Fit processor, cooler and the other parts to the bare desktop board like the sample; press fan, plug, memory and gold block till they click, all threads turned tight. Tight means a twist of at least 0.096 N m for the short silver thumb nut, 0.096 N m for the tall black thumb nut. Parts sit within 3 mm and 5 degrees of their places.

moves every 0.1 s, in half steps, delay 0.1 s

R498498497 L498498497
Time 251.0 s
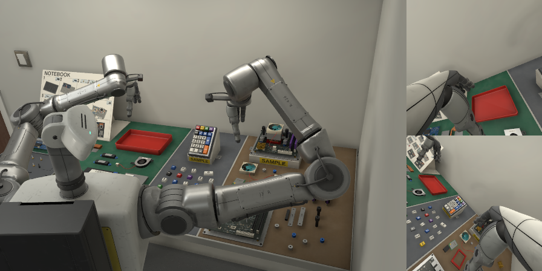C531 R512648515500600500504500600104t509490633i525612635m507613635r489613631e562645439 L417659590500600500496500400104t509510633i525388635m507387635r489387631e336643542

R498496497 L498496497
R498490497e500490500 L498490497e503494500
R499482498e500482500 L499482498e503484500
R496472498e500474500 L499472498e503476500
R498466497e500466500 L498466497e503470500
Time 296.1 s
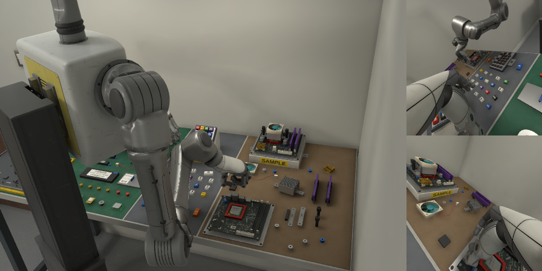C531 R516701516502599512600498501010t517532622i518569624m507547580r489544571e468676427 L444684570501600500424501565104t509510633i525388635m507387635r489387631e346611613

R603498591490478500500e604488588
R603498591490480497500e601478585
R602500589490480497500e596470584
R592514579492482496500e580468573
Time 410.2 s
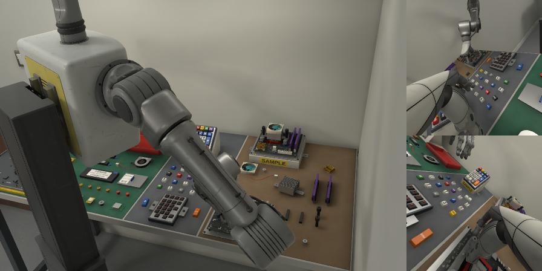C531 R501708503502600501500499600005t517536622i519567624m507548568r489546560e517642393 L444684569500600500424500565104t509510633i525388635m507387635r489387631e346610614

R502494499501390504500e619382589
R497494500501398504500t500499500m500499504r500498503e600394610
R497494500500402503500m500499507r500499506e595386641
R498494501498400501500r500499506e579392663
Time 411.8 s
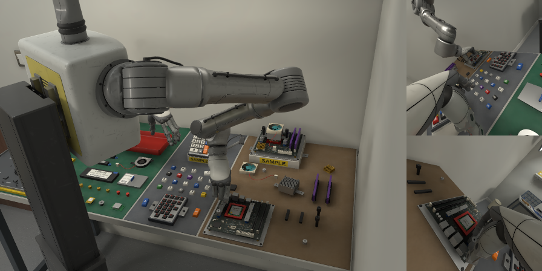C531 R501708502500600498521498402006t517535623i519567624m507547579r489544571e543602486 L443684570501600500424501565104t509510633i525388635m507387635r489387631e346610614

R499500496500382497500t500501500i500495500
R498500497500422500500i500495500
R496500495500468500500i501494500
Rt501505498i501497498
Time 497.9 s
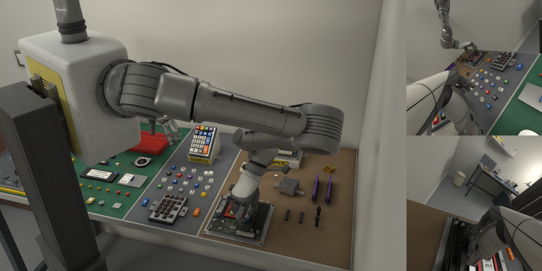C531 R517708478498600499440498420010t517532622i518569624m507547580r489543571e552606434 L444684570500600500424500565104t509510633i525388635m507387635r489387631e346610614

R496498498498380497500e497506584
R497500500499380498500e497496584
R499498498499378498500
R499498498499394498500
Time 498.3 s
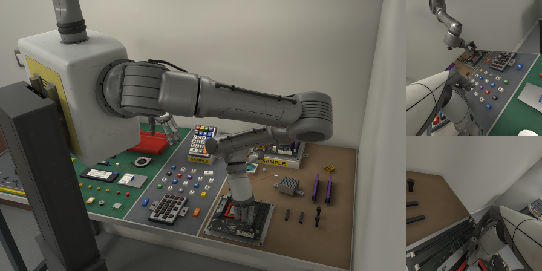C531 R516708477500600498519498402010t517532622i518569624m507547580r489543571e552606449 L444684570500600500424500565104t509510633i525388635m507387635r489387631e346610614

R496498498500430497500
R496500498502466499500
R499500498500486500500
hold
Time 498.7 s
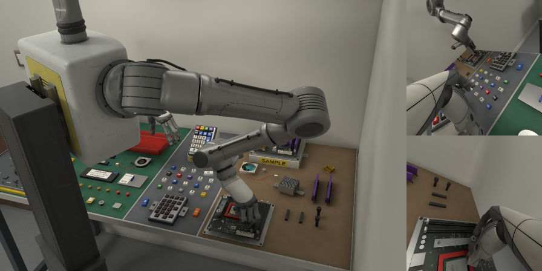C531 R516708477501600498560498420010t517532622i518569624m507547580r489543571e551606456 L444684570501600500424500565104t509510633i525388635m507387635r489387631e346610614

hold
R499498498
R499498498
R500498500
Rt500503500i500497500
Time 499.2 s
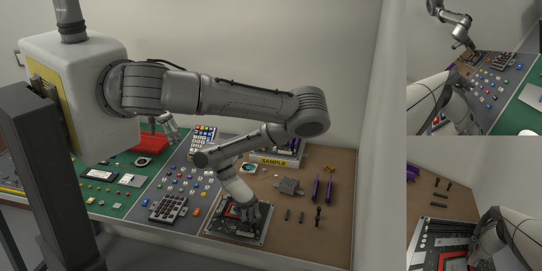C531 R516708477501600498560498420010t517532622i518569624m507547580r489543571e551606456 L444684570501600500424500565104t509510633i525388635m507387635r489387631e346610614

Rt501505500i501495500
Rt501505500i501495500
Rt501505500i501495500
Rt501505500i500499500
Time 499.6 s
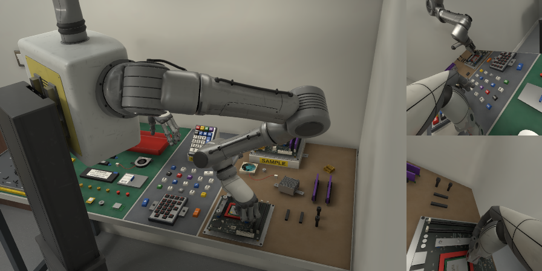C531 R516708478501600498560498420002t518538622i519565624m507547580r489543571e551606456 L444684570501600500424500565104t509510633i525388635m507387635r489387631e346610614

Rt500503499i500496498
Rt502516493i503483490m500500498r500500498
Rt503527486i505473482m500500496r500500497
R499498498502516499500t504532482i506469478r500500497
R500498500502558499500t504532482i505471479m500500497r500500497
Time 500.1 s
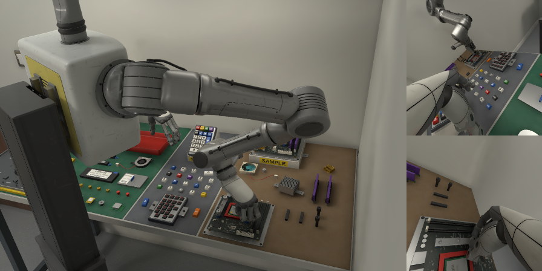C531 R516708477501600498559498419000t518539622i520562623m507547577r489543569e551607456 L444684570501600500424500565104t509510633i525388635m507387635r489387631e346610614

R501498502500594500500t504532482i506470479m500500497r500500497
R501498502500610500500t504532482m500500497r500500497
R501498502500612500500t504532482m500500497r500501497
R503498500500614500500t504532482m500500497r500501497
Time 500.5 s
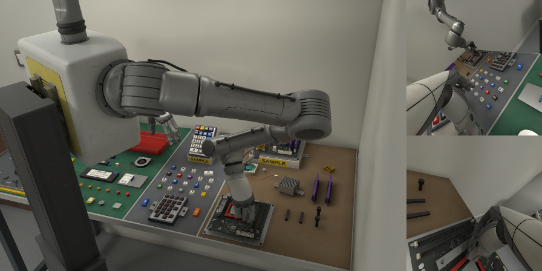C531 R516708478500600498510498400000t518540622i519563623m507547574r489543566e552606451 L444684570501600500424501565104t509510633i525388635m507387635r489387631e346610614

R502498499500614500500t504532482m500500497r500501497
R502498499500612500500t504532482m500500497
R502498499500612500500t504532482m500501498r500501498e498488420
R502498499500614500500t504532482m500501498
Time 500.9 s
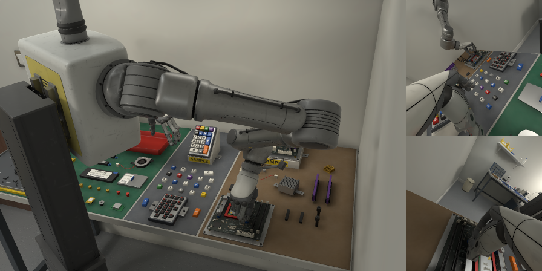C531 R516708478499600499436498423000t518540622i519563623m507547570r489545562e553605437 L444684570501600500424501565104t509510633i525388635m507387635r489387631e346610614

R502498499500614500500t504532482m500501499r500502499
R503498498500612500500t504532482m500501499e486482409
R503498498501610502500t504532482
R500498497501602502500t504532482
